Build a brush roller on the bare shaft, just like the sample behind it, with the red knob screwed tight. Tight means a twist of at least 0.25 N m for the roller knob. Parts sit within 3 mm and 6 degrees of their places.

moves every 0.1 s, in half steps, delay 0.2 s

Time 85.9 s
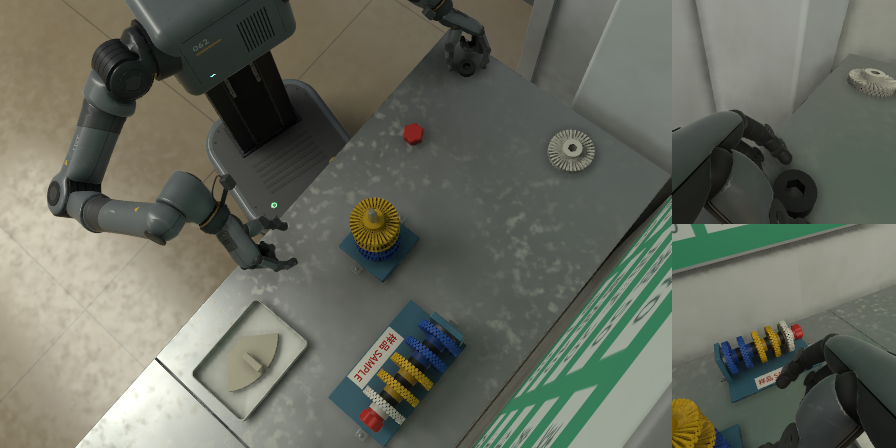C572 R436826340567572519518509402037t517509624i527582625m506544574r487540566e322832373 L534881465501577436401492489037t518490624i527417625m506456575r487460567e437844547

L500500497t499489500i499512500
Lt499489500i499512500
L501502498t499491500i499511500
Lt499502500i500502500
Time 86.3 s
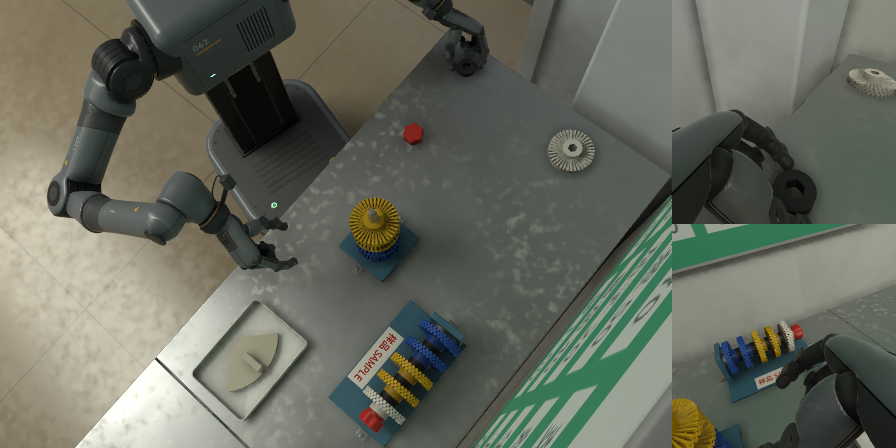C572 R436826340567572519518509402037t517509624i527582625m506544574r487540566e322832373 L534881464501577436401492489025t518483624i526428625m506456575r487460567e438844547

L500500500t500495499i500506498m500500499r500500499
L498482499t500488498i499512496m500500497r500500497
L498456493t500486497i499513496
L488434474500502500500t501492499i499507499m500500497r500500497
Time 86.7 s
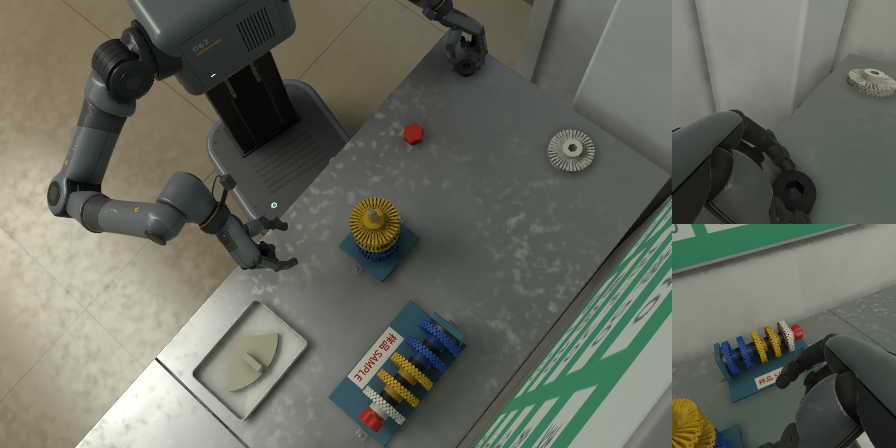C572 R436826340567572519518509402037t517509624i527582625m506544574r487540566e322832373 L534879464501577436401492489023t517483624i526431625m506456573r487460566e438843547

L477422453500506500500t502494499i500505499m500500497r500500497
L467426434500508500500m500500497r500500497e537518488
L462438422500506500500t502492499i499507498m500500497r500500497
L459444416500506500500t502490499i499509498m500500497r500500497
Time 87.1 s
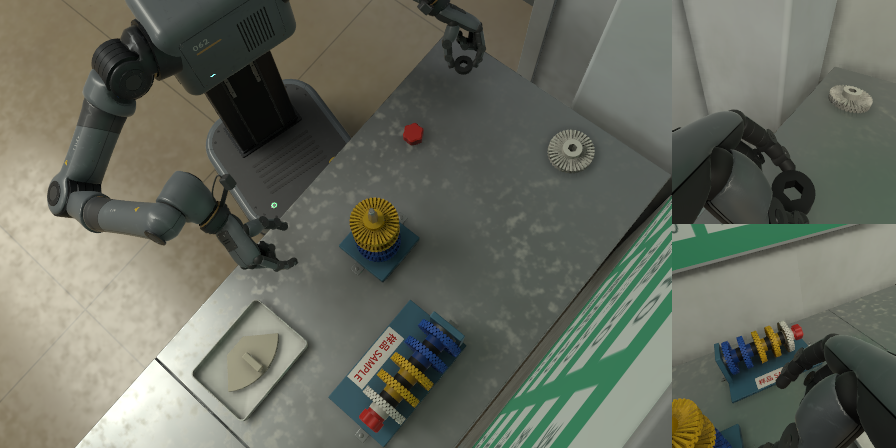C572 R436826340567572519518509402037t517509624i527582625m506544574r487540566e322832373 L528863453498577436401492493023t517483623i526430625m506456569r487460561e443845547

L459450416500506500500t502489498i499511497m500500497e587502491
L469462435500506500500t502487498i499512497m500500497r500499498e621436534
L479476457t502485497i499514496m500500497r500499498e636376557
L481482467499504502500i499515496m500499498e626356541
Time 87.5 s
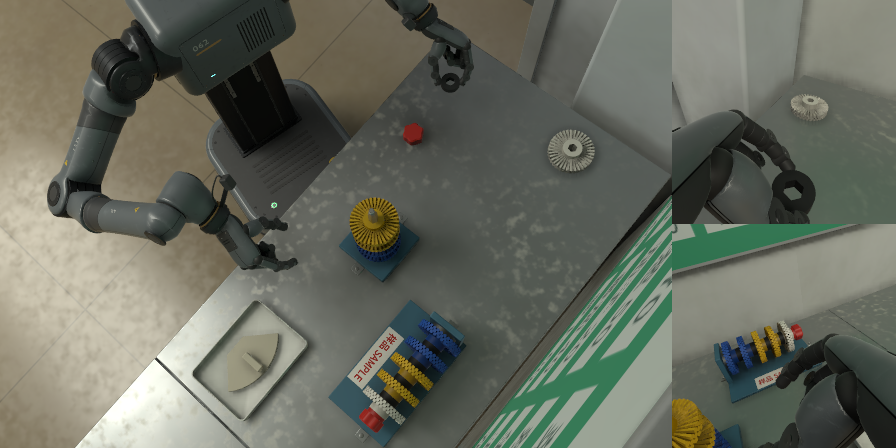C572 R436826340567572519518509402037t517509624i527582625m506544574r487540566e322832373 L521853438497577436400492496023t517482623i526431625m506456565r487459558e462843547

L479482466499504502500t502482497i498517495r500499499e609366513
L480480462499504502500t502484498i498516496e593388491
L474470445499506502500t502489499i499511498m500500499r500499499e598404458
L464460426499506502500t502492499i499508498e607424429
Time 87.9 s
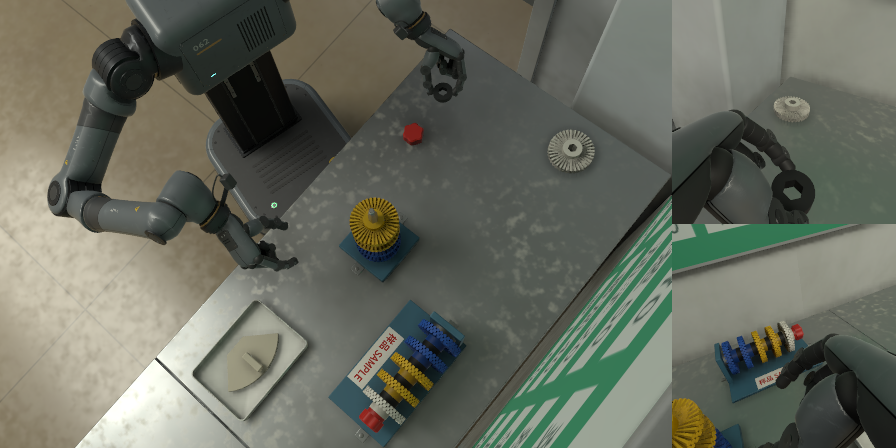C572 R436826340567572519518509402037t517509624i527582625m506544574r487540566e322832373 L517849430495577436400492499023t516482623i526431625m506455564r487458557e486815551

L459456422500506500500t503491499
L463458427500506500500t503489499i499511498
L467464437502506501500t503486498i499513497m500500501
L477470451t502484497i499515496
